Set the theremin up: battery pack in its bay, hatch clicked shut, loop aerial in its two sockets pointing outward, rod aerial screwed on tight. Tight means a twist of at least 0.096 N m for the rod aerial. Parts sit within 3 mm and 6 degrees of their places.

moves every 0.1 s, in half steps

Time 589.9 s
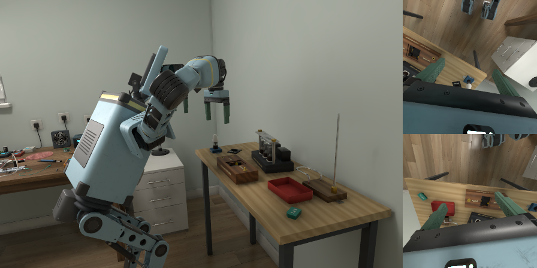C513 R517554522501600500442501581110e478515457 L472554604500600500442500581110e428520663

hold
R500498500
R500492500e506500498 L500502500e500496503
R500486500e507494496 Le500492503
R500480500e506488495 Le501488504
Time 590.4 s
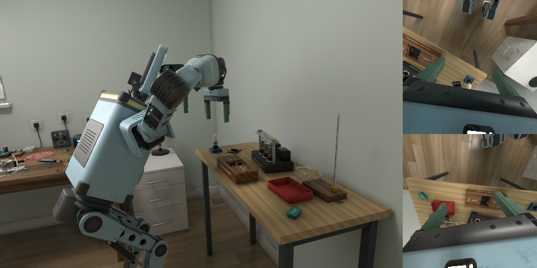C513 R517553522501600500442500581110e479515457 L472554604500600500442500582110e428519663

R499474498e505480496 Le499486506
R500468500e503474497 L500502500e499482506
R500464500e502468499 Le499482506
R500462500e502466499 Le499480506
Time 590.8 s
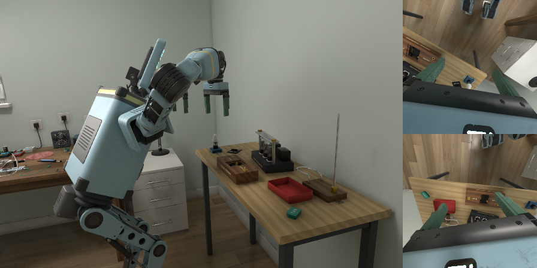C513 R517545521501600500442501581110e479509457 L472554604500600500442499581110e428516665

R500460500e502464499 Le499478506
R500460500502500499500e500462497 Le498476504
R500460500e500460497 Le498474504
R500462500e502458499 Le497474503
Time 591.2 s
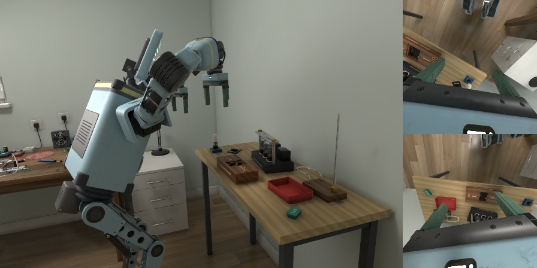C513 R517536521501600501442500581110e479501456 L472554604499600500442499581110e427510665

R500466500e500460500 Le497476503
R500472500e500466500 L500500500e496480501
R500476500e501472502 Le497482500
R501482502e501478502 L500498500
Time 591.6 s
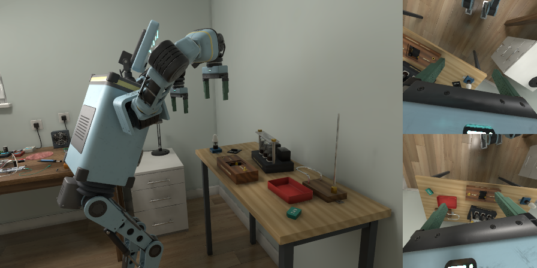C513 R517530521501600500442500581110e479493456 L472554604499600500442499581110e427506666

R501490502498500501500e504488502 L500496500
L500498500
hold
hold
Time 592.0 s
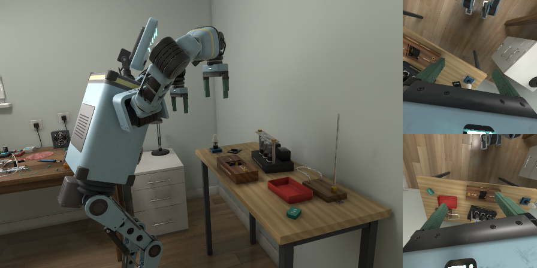C513 R517529522500600500442501581110e480492456 L472554604499600500442499581110e426505666

R500498500
hold
hold
B501498499
B503495496
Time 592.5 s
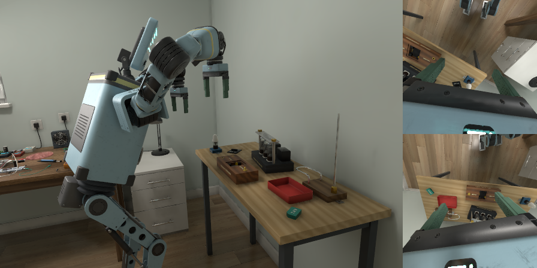C513 R517529522501600500442501581110e480492456 L472554604500600500442500581110e427505665

B505490493
B507486490
B509482487
B511478484
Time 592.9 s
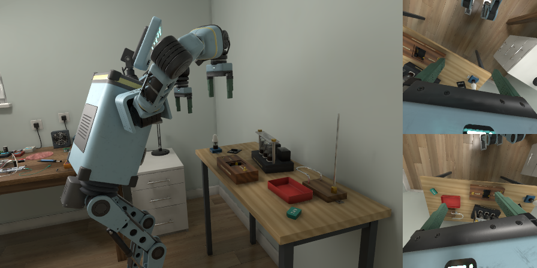C513 R522529515501600500444501583110e483491451 L479554599500600500444500583110e436504661

B513475482
B515472480
B516469478
B517466476
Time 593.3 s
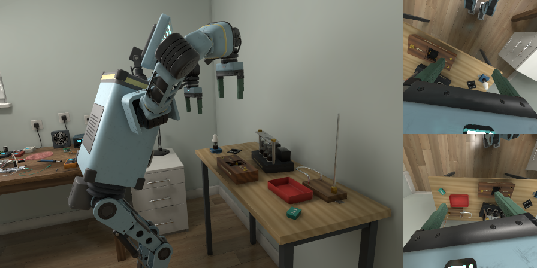C513 R531529501501600500449501586110e488492439 L493554587500600500450500586110e454504652

B517465475
B518463474
B519462474
B519462473
